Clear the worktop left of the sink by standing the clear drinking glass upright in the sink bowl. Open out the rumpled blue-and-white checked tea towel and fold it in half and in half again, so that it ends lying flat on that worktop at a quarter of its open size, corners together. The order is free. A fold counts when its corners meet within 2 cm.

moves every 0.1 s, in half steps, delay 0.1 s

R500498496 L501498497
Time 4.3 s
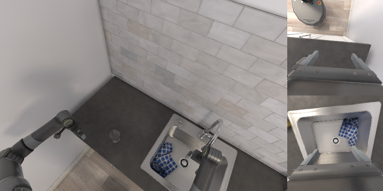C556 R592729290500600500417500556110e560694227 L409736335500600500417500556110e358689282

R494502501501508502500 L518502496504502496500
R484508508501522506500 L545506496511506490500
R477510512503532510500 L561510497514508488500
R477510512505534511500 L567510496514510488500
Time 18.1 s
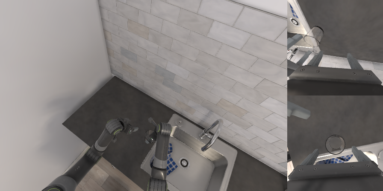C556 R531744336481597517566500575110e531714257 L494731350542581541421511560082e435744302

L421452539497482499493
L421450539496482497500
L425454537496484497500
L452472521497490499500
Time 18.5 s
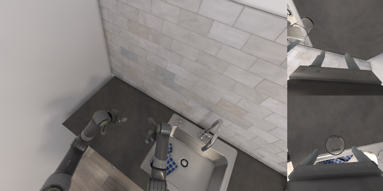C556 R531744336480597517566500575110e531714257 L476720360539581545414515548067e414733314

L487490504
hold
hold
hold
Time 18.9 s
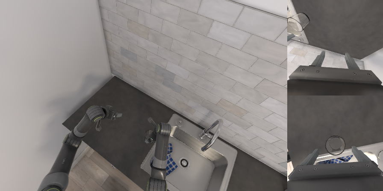C556 R531744336480597517566500575110e532714257 L470717363537581545412516544067e408728316

hold
hold
R497498495 L502498495
L502498495
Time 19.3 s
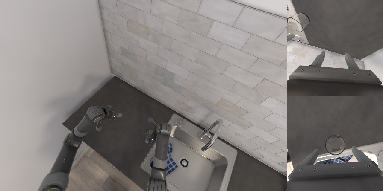C556 R531744336480597517566500575110e531714257 L470717363537581545412516544067e408728316

hold
hold
hold
R498522501
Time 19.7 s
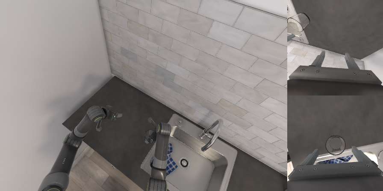C556 R531744336480597517566500575110e531715257 L470717363537581545412516544067e408728316

R494546505
R491550504
R490542503
R492540502
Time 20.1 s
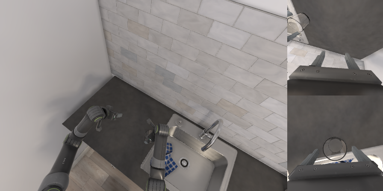C556 R529753338480597517566500575110e530716257 L470717363537581545412516544067e408728316

R492540502
R492540502
R492536502
R496520500
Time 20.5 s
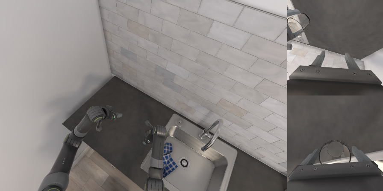C556 R527764340480597517566500575110e528716257 L470717363537581545412516544067e408728316

hold
hold
R501498493500500500460
R501498493500500500460
R499496494500500500460
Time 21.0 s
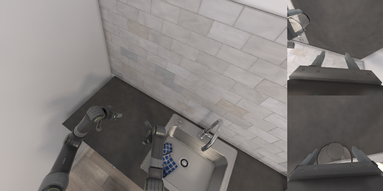C556 R527765340480597517566500575110e528716257 L470717363537581545412516544067e408728316

hold
hold
hold
hold
R499498494500500500460
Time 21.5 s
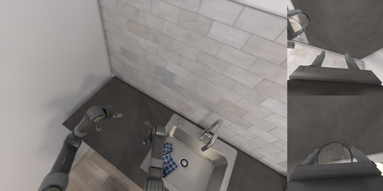C556 R527764340481597517566500575099e528716257 L470717363537581545412516544067e408728316

R499498494500500500463
hold
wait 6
R501498493
R503498492
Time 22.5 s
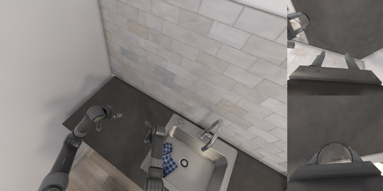C556 R527764340481597517566500575079e528716257 L470717363537581545412516544067e408728316

hold
hold
hold
R501470493
R505446488
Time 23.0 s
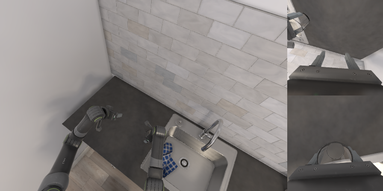C556 R527764340481597517566500575079e528716257 L470717363537581545412516544067e408728316

R525446470
R549464445
R564482431
R571494427
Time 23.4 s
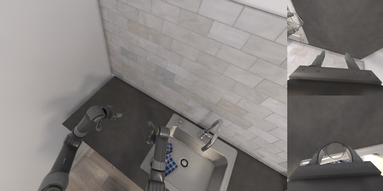C556 R533755334481597517566500575079e531721254 L470717363537581545412516544067e408728316

R573500426
R572500424
R573504426
R575510430
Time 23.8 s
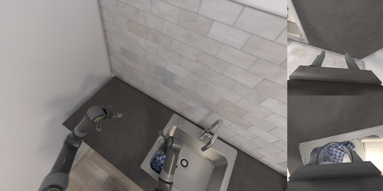C556 R549755318481597517566500575079e540732245 L471717363537581545412516544067e408728316

R576518432500496500500
R576524433500494500500
R577528435500494500500
R575532439500494500500
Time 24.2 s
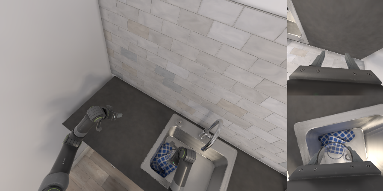C556 R566759304480597517564500576079e552739233 L470717363537581545412516544067e408728316

R574536441500494500500
R575536440500494500500
R575536440500494500500
R574536441499494498500
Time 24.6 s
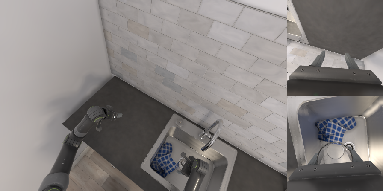C556 R583767291479597516561500580079e563742221 L470717363537581545412516544067e408728316

R572542442499494498500
R568546448502494499500
R560552455500496500500
R553554463
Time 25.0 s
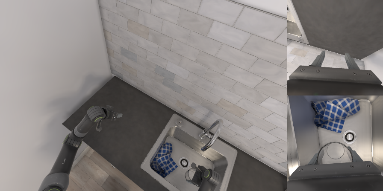C556 R599777279478597515557500582079e571741211 L471717363537581545412516544067e408728316

R548558470
R540562473
R531562480
R518558487
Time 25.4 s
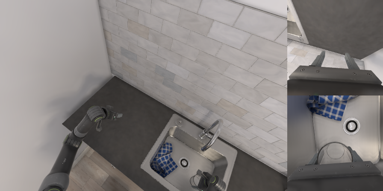C556 R610791272478597514556501583079e574740208 L471717363537581545412516544067e408728316

R505552493
R500546496
R499532498
R497520499
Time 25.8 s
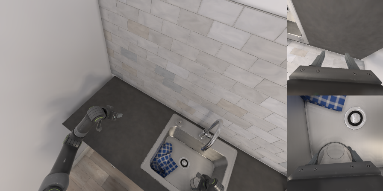C556 R613804271478597514556501583079e574738211 L471717363537581545412516544067e408728316

R496506497
R496502496500500500526
hold
hold
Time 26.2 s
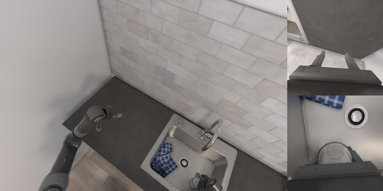C556 R613807271479597514556500583079e574737213 L470717362537581545412516544067e408728316

hold
hold
hold
hold
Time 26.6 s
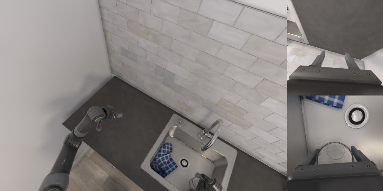C556 R613808271478597514556500583105e574738213 L471717363537581545412516544067e408728316

hold
hold
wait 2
R497498499
R496498500
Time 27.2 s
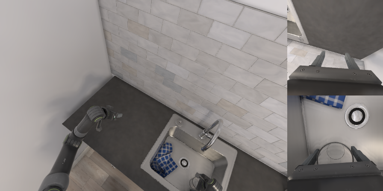C556 R613808271478597514556500583105e574738212 L471717363537581545412516544067e408728316

R496496500
hold
hold
R504470494
R505442493
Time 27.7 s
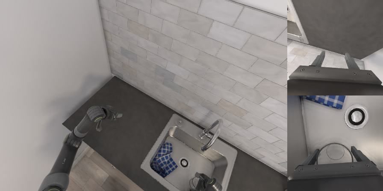C556 R613808271478597514556500583105e574738213 L471717363537581545412516544067e408728316

R495426498
R479420508
R468424520500498500500
R460434528499494498491
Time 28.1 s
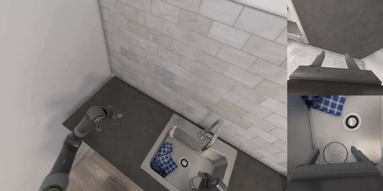C556 R612793272479597514556500583105e575739208 L471717362537581545412516544067e408728316

R464454527499484494500
R472476520497474490483
R474490520496468488500
R473494522496468487490
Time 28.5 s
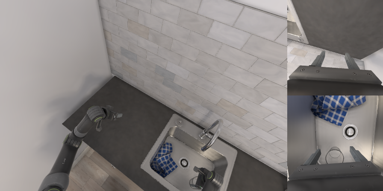C556 R605783278482598511546499589090e572740212 L470717363537581545412516544067e408728316

R473496522496468487500
R473496522496468487492
R473500522496468487500
R475504521496468487493
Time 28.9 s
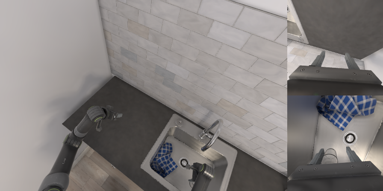C556 R599782283490599504522498598072e566741219 L471717363537581545412516544067e408728316

R475506521496468488500
R474510524499468489494
R473516527500466491500
R471524528501466493494
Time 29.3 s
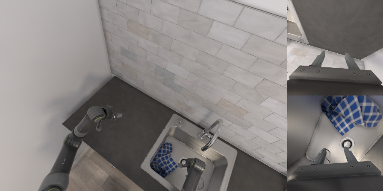C556 R593784289499600500497500600059e559742225 L470717363537581545412516544067e408728316

R471530528502466495500
R474534528502466495494
R474536528502466495500
R474536528502466495494
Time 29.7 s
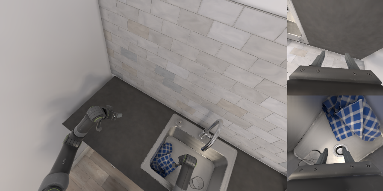C556 R587790296504600501471500596047e552743229 L470717363537581545412516544067e408728316

R475536526503466496500
R477534525503468496500
R487520513503480496500
hold
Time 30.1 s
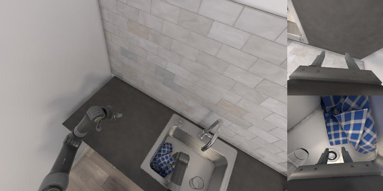C556 R581799302507600504447500585041e547742233 L470717363537581545412516544067e408728316

R500498496
hold
hold
hold
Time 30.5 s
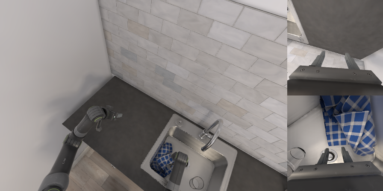C556 R581800303507600505444500583041e546743233 L470717363537581545412516544067e408728316

R501498497
R503498496
hold
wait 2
R500534496
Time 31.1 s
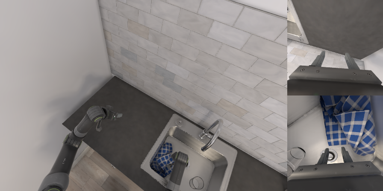C556 R581800303507600505445500583041e547742233 L470717363537581545412516544067e408728316

R500566496
R498560496
R499538498e503486516
R498528496
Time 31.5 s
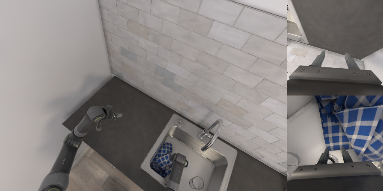C556 R581811303507600504445500583041e547741235 L470717363537581545412516544067e408728316

R500522496
R500512496
R498510492
hold
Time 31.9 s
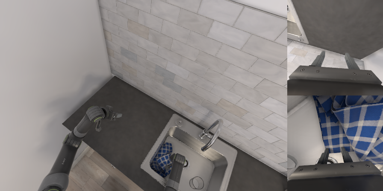C556 R581814304508600505444500583041e548738237 L470717362537581545412516544067e408728316

hold
R498504492
R498500492501500502490
R498498492501500502490
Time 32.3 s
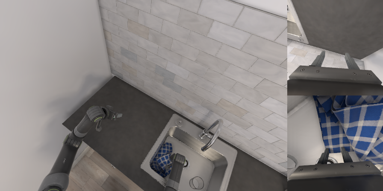C556 R581814304507600505444500583041e547739237 L470717363537581545412516544067e408728316

R498500492500500500490
hold
hold
R497500495500500500490
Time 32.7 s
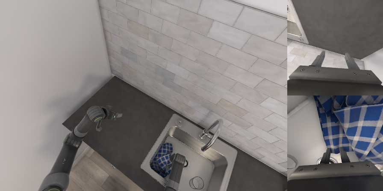C556 R582814303507600504444501583031e547740236 L470717363537581545412516544067e408728316

R497500495500500500490
R497500495501500502490
R499500494501500502490
R499500494500500500490
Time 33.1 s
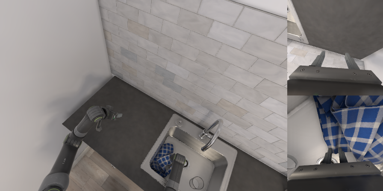C556 R581814303507600505444500583021e547739236 L470717363537581545412516544067e408728316

hold
R497500495500500500494
R499500494500500500494
hold
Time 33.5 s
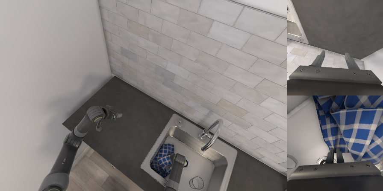C556 R581814303507600504444500583004e547739236 L470717363537581545412516544067e408728316

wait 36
R499496494
R499478494
R499458494
R500448496
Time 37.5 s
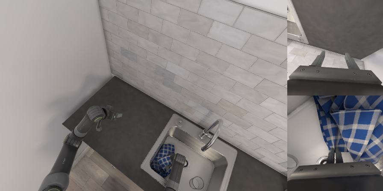C556 R581812303507600504444500583004e547741235 L470717363537581545412516544067e408728316

R498450496
R498468496
hold
R500498496
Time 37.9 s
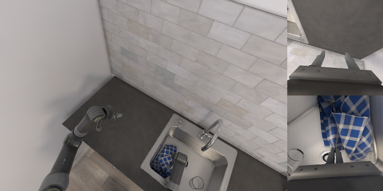C556 R581803303507600504444500583004e547743233 L470717363537581545412516544067e408728316

hold
hold
hold
R490458498508506503500 L494500496502508499500
R478416500514510506500 L486502498502514499497
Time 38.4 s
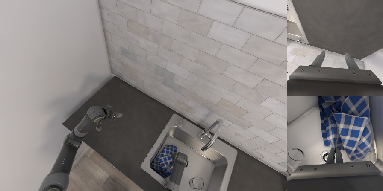C556 R581803303507600504444500583004e547743233 L470717363537581545412516544067e408728316

R472404498515510508500 L480502496504516498500
R472404498513510509500 L480502496504518498500
R475406499513510509500 L483504497502516499500
R479406502514510511500 L486504498502516499500
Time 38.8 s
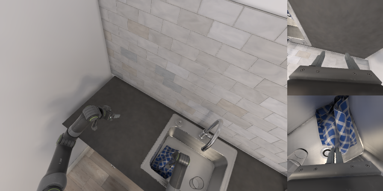C556 R576783303503599515451488587004e546747229 L467718363543580542418515555064e398726315

R479406502514510511500 L486504498504518498500
R477404503514512511500 L483502497504516498497
R477404503517514516500 L480502496502516499500
R479404503520514522500 L481502498502516499500
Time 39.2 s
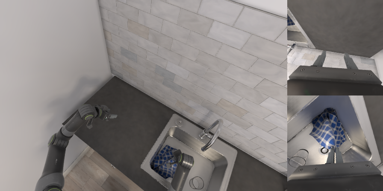C556 R571762304497597526460475588004e548745230 L463720363549579538426515565061e388724314

R481406503522514522500 L483502497504516498500
R481406503525514523500 L485502496504518498500
R482404504525514523500 L485504496504518498500
R482404504523514520500 L483502497504516498497
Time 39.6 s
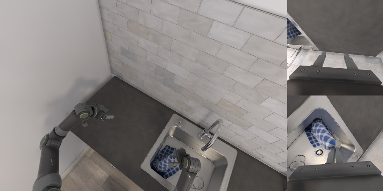C556 R566741305485589543476455586004e556741230 L459721363554577532435514575061e380720311

R482406504520514519500 L483502497502516499500
R480406505518514518500 L483504497502516499496
R480404505513514518500 L483504497502516499500
R480404505510514520500 L483502497504516498500
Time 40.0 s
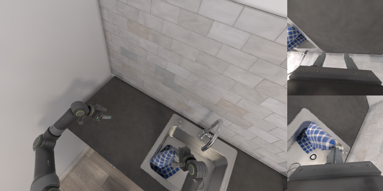C556 R562720307478579558493440579004e562734231 L456722363559576526446513583061e374717309

R478406506511514522500 L481502498504516498500
R475406508512514521500 L483504497502518499500
R475408508514512520500 L483502497502518499500
R474408511516512523500 L483502497504516498497
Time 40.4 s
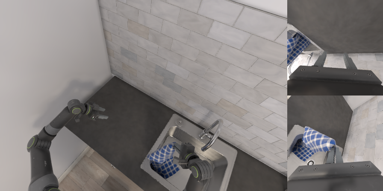C556 R557699309474570566511434574004e566724236 L452723363563575520457512590057e369714307

R470408512513510527500 L483504497504516498500
R468408511511506526500 L483504497502516499500
R466410512511504526500 L483502497502516499500
R465412515511504528500 L483502497504516498497
